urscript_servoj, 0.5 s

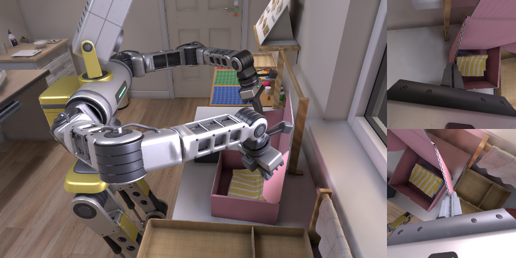R joints 114 47 -118 90 -72 60 -1, 547 -221 274, 28 23 -93, 61 -79 -1, 3. L joints 88 28 -80 83 76 -81 32, 574 97 275, 34 -14 -93, -38 -92 0, 2. Torso joints 433. Base. Camera 418 -803 810, -9 83 -55, 100 6 -6
servoj([1.9982, 0.8204, -2.0572, 1.5667, -1.2647, 1.0398, -0.0101]) # right
rq_move(249) # right
servoj([1.5445, 0.4876, -1.3906, 1.4410, 1.3298, -1.4182, 0.5516]) # left
rq_move(250) # left
set_torso([0.433])
set_base([0.000, 0.000, 0.0000])

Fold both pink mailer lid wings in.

servoj([2.0413, 0.7817, -2.1035, 1.6448, -1.3623, 1.0080, 0.3316]) # right
rq_move(244) # right
servoj([1.5484, 0.4619, -1.3995, 1.4642, 1.2911, -1.4440, 0.7040]) # left
rq_move(248) # left
